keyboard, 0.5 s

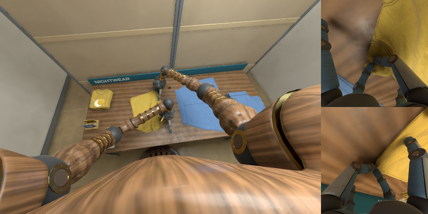R -44 939 670, -30 95 -5, -93 -31 -22, 0, tips 0 -11 177, 116 0 177, 0 6 174, -116 0 177. L 54 952 364, -1 100 -1, -97 -1 -26, 4, tips 0 11 177, 145 0 158, 0 -12 176, -142 0 161. Base. Camera 969, 0 89 45, 100 0 0

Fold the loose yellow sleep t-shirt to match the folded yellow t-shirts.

L> a4 r1 x4 thumb 0 -16 -12 index -13 0 7 middle 0 24 -19 ring 11 0 9
